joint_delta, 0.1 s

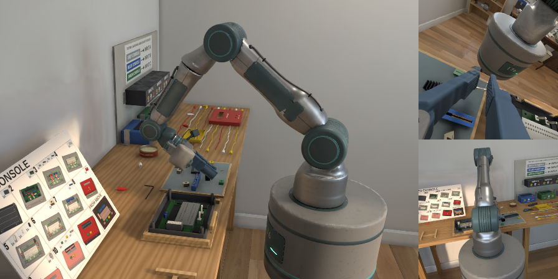R joints 32 45 103 -8 86 -18, 310 -217 67, -75 31 -58, 26 95 18, 19. Torso joints 130. Base. Camera 606 1015 660, -21 -91 -35, -98 21 4

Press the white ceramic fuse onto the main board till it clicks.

R450486522456477481498
